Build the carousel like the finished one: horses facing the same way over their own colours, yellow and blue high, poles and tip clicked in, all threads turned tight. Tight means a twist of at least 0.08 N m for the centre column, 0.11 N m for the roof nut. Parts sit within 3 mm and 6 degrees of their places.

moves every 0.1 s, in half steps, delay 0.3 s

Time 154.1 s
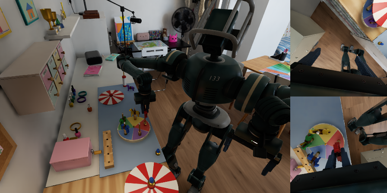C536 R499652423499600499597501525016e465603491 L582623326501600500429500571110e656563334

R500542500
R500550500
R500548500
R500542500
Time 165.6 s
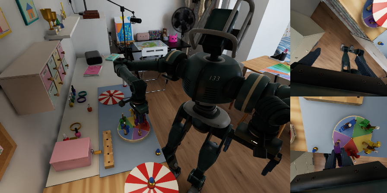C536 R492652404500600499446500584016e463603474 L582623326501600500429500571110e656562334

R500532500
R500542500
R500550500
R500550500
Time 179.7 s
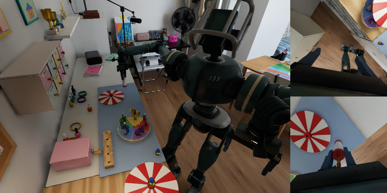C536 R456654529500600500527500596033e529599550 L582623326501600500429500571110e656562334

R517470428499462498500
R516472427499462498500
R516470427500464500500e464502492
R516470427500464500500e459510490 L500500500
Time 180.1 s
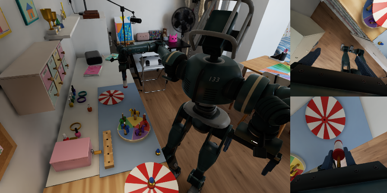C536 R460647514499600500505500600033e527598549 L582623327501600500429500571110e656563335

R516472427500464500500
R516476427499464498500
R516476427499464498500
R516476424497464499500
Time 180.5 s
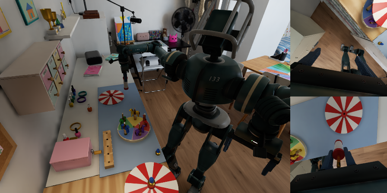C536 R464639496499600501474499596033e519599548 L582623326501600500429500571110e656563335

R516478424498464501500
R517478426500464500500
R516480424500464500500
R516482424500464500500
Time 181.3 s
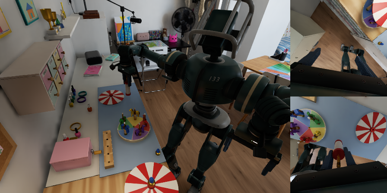C536 R472630463499600500427499568033e492599534 L582623326501600500429500571110e656563334

R517494421499464498500
R518500423499464498500e453498421
R517506421498464501500e460494424
R517518418498466501500e463502417
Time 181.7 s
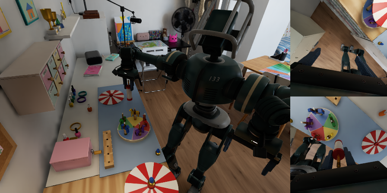C536 R475628448499600500412499548033e478600519 L582623326501600500429500571110e656563334

R519530417500468500500e467510417
R516548431499474498500
R512564448497482499500
R508576471498492501500
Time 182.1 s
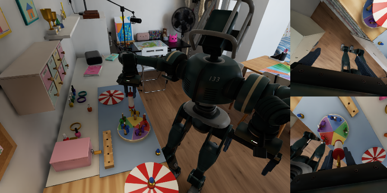C536 R480630429499600500402499520033e468600501 L582623326501600500429500571110e656563335

R503576489
R502558499500498500500
R501538502
R500518500
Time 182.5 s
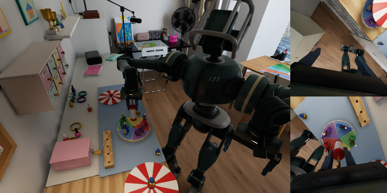C536 R482644419499600499400499509033e465605491 L582623326501600500429500571110e656563335

hold
hold
hold
hold
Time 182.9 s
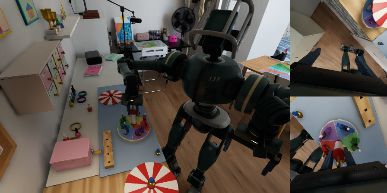C536 R482652419499600499400500508033e465608492 L582623326501600500429500571110e656563334

R498504501
R498510501
R498518501500502500500
R499522503
R499520503
R500516500
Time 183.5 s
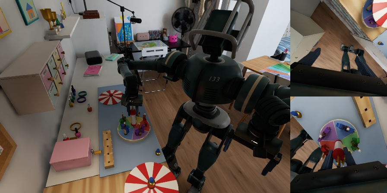C536 R482653419499600499400499508033e465608492 L582623326501600500429500571110e656563334

R500512500
R500510500
R499508498
R498504497
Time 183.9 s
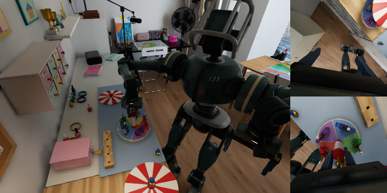C536 R482657419499600499400500509033e466610493 L582623326501600500429500571110e656563334

hold
hold
R499504498
hold
R499504498500508500500 L500500500500500500460
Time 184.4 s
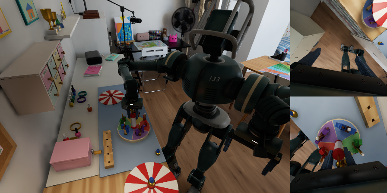C536 R482658419499600499400500509033e466610493 L582623327501600500429500571110e656563334

R499504498500544500500 L505506497502496499460
R499504498500586500500 L515512493503490498460
R498504497500606500500 L529522486504482495460
R498504497500610500500e499500503 L541530482506474494460
R498504497498610501500 L549538477510468494460
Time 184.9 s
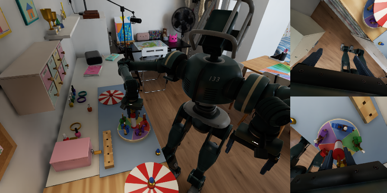C536 R482658419499600499403500523033e466611493 L583623326501600501428500570098e657563334

R499504498498610501500 L553542476510464494460
R499504498500610500500 L555542475510464494460
R497504499500606500500 L553540476510466494460
R499504498500592500500e499498503 L545534481511470495460
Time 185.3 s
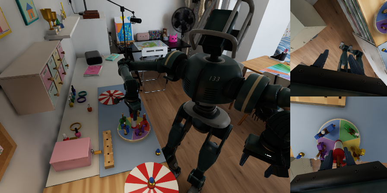C536 R482658419499600499457501590033e466611493 L593631322504600508415500553058e663570334

R499504498500576500500 L534528486510476496464
R497504499500570500500 L530524488507480496500e510630494
R497504499500580500500 L530528491508476497500e499648498
R499504498500596500500 L527534495512468497500
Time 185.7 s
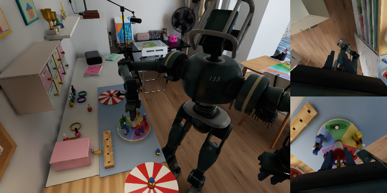C536 R482658419500600499527501596033e466611493 L603639318505598517405499531022e671587334

R497504499500606500500 L519534504514466496500e502566515
R497502499500610500500 L505528516513466499500e505542516
R497502499500610500500 L487524529513466499500e506528513
R499502498500610500500 L470518542516468499500
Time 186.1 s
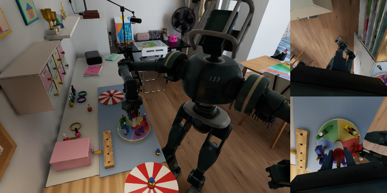C536 R482658419500600499579501562033e466612493 L609645317502597525401499510000e672614334

R499502498500610500500 L447510559517470501500
R499502498500610500500 L430506572517470504500
R499502498500608500500e499498503 L419502579515470505500
R499502498500608500500 L416502581518470506500e478494480
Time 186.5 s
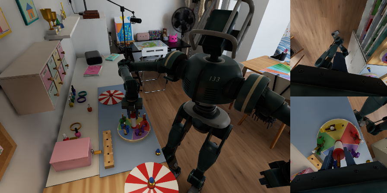C536 R482658419500600499600500495033e466612493 L607650323496594534401500488000e672621337

R499502498500608500500 L416500581516470507500e468530482
R499502498500610500500 L413500580517472508500
R499502498500610500500 L413500580515472509500
R499502498500610500500 L412502578515470509500
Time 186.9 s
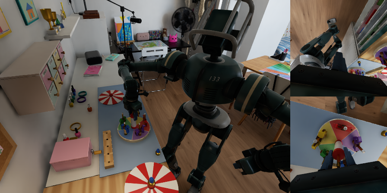C536 R482658419500600499557499418033e466612493 L588651342484588544407501464000e669618333

R499502498500608500500 L414502577514470510500
R499502498500608500500 L414500577515470512500
R499502498500610500500e499498503 L412500578513470513500
R499502498500608500500 L412502578512472511500e425556504
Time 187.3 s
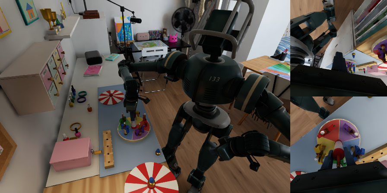C536 R482658419499600499480499402033e466613493 L570651359469582548417501444000e658631330

R499502498500576500500 L413502576510472513500e421556509
R499502498500534500500 L413500576511470514500e413562523
L413500576511470514500e408566538
L414500575510470515500e407564551
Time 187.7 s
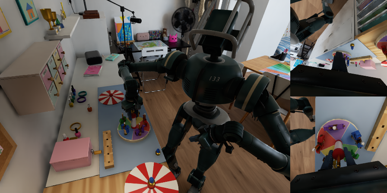C536 R482659419499600499421499439033e466613493 L553651374454575547429501430000e643644331

L413504573508472516500
L412510571507472515500
L415524565506476513500
L422538556505480511500
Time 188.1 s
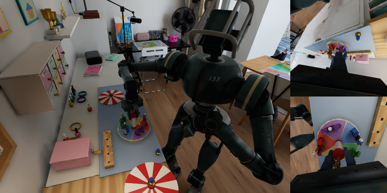C536 R482659419499600499413499451033e466614493 L532652392436565540448500415000e623657338

L433554540503488508500
L445566525500494504500
L462560514
L475542509
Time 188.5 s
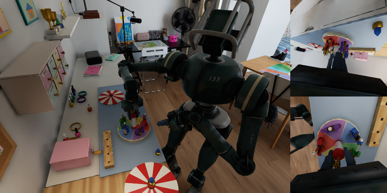C536 R482659419499600499413499451033e466614493 L515658406425558531462501407000e609668353

L487524501
hold
hold
hold
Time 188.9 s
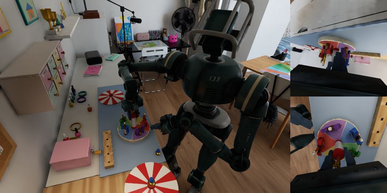C536 R482659419499600499413499451033e466614493 L508668409424557530464500407000e608671360

hold
R499502498500498500511
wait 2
R500500500500500500500
R500500500500486500500 L498500501
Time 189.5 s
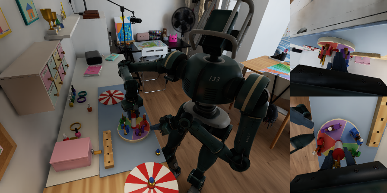C536 R482659419499600499413499451033e466614493 L508669409423557530464500407000e608671360

R500500500500444500500 L495504503
R500500500500408500500 L491508508
R500500500500392500500 L486512511
R500500500500390500500 L482516513
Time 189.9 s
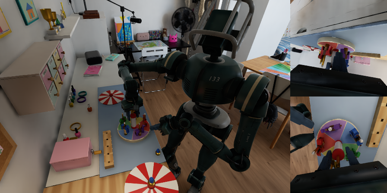C536 R482659419499600499414499450044e466614492 L508669409424557530464500407000e608671360

R500500500500388500500 L481522514
R500500500500388500500 L484524512
R500500500500388500500e499492498 L488526507
R500500500500388500500 L495528503
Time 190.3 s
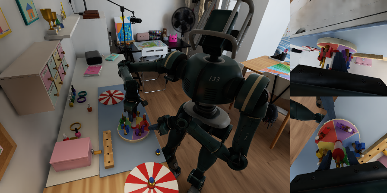C536 R482659419499600499474499404044e466614492 L505671411424557530464500407000e606672362

R500500500500390500500 L498522501
R500500500500390500500 L500514500
R500500500500388500500
R500500500500388500500
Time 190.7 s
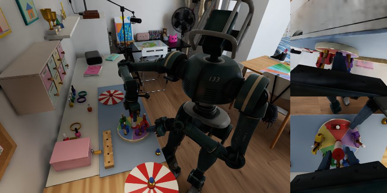C536 R482659419499600499554500416044e466613492 L502677413424557530464500407000e606673364

R498500501500388500500
R497500499500390500500e499492503
R499500498500390500500 L501514497
R500500500500388500500
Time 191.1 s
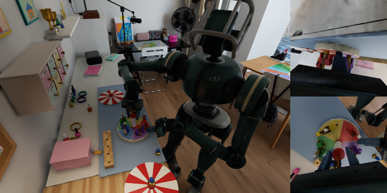C536 R482659419499600499599501483044e466613492 L502677413423556530463500407000e607673364

R500502500500388500500
R497500499500390500500
R497500499502388499500
R500500500502388499500
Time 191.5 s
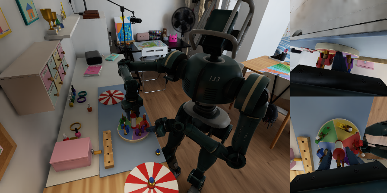C536 R482659419499600499579502562044e466612493 L502677413422555530463500407000e607673364

R500500500500388500500e499494503
R500500500500388500500
R500500500500388500500
R500502500500388500500
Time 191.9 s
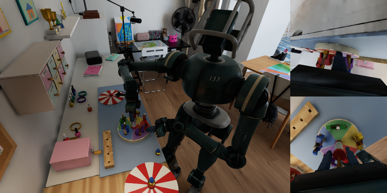C536 R482659419499600499518501598044e466612493 L502677413422555530463500407000e607673364

R497502499500388500500
R497500499500390500500
R500500500500390500500e500492496
R500500500500402500500
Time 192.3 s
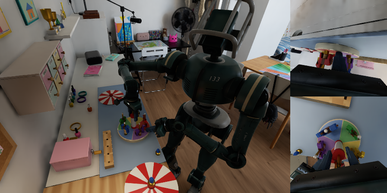C536 R482659419499600498431501572044e466611493 L502677413422555530463500407000e607673364

R500500500500444500500
R499500498500482500500
hold
hold
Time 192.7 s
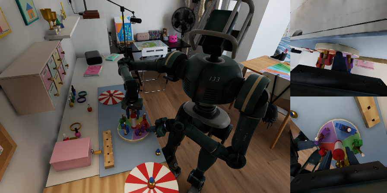C536 R482659419499600498400499501044e466610493 L502677413422555530463500407000e607673364

hold
R498500501500500500460
R498502501500500500460
R500502500500500500461
hold
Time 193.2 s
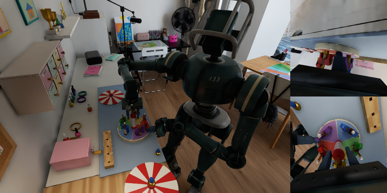C536 R482659419499600498400499493044e466610493 L502677413422555530464500407000e607673364

R497502499500502500500
R497502499500534500500
R497502499500578500500
R497502499500604500500
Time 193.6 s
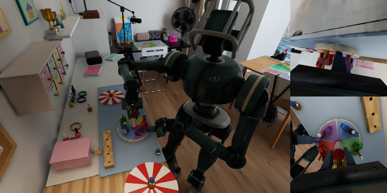C536 R482659419499600498400499493033e466610493 L502677413422555530464500407000e607673364

R497502499500610500500
R499502498500612500500
R499502498500612500500e499496498
R499500498500612500500
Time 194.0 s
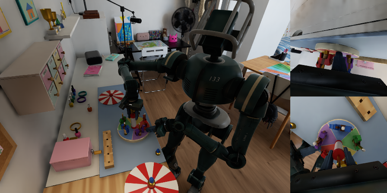C536 R482659419499600498408500540033e466611493 L502677413422555530464500407000e607673364

R499500498500612500500
R499500498500610500500
R499500498499612498500
R499500498499612498500
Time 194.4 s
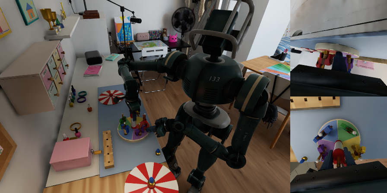C536 R482659419499600499469501595033e466611493 L502677413422555530463500407000e607673364

R499500498500612500500
R499500498500610500500e499498503
R499500498500610500500
R499500498500612500500
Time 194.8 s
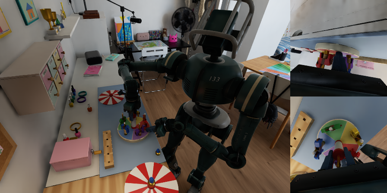C536 R482659419499600499549501587033e466612493 L502677413422555530464500407000e607673364

R499500498500612500500
R498500497500612500500
R498500497500612500500
R498500497500612500500e499498498
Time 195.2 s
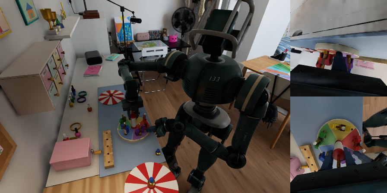C536 R482659419499600499595501532033e466612493 L502677413422555530464500407000e607673364

R498500497498610501500
R498500497498610501500
R496500498500612500500
R496500498500612500500
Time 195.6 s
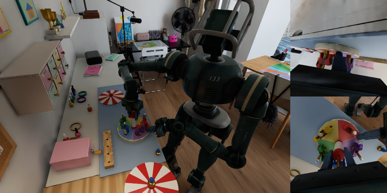C536 R482659419500600499582500442033e466613493 L502677413422555530463500407000e607673364

R496500498500612500500
R497500499500612500500e500498500
R497500499500612500500
R497500499500612500500
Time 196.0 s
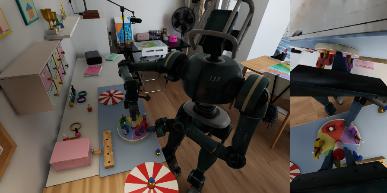C536 R482659419500600499513499401033e466613493 L502677413422555530464500407000e607673364

R497500499500610500500
R497500499500580500500
R497500499500534500500
hold
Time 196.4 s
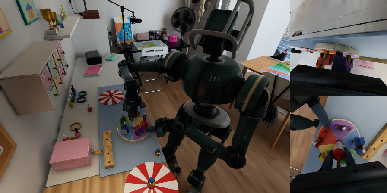C536 R482659419500600499443499418033e466614493 L502677413422555530464500407000e607673364

hold
R497498499500500500511
hold
hold
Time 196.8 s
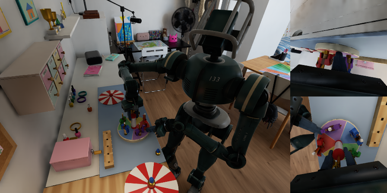C536 R482659419500600499412499452033e466614493 L502677413422555530464500407000e607673364

R500502500
R500502500500484500500
R500502500500444500500
R500500500500406500500
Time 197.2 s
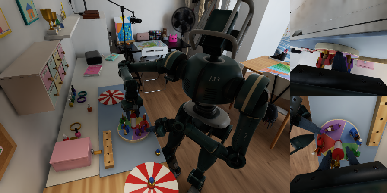C536 R482659419499600499412499452044e466614492 L502677413422555530464500407000e607673364

R500500500500392500500e498490501
R500500500500390500500
R499500498500388500500
R497502499500388500500
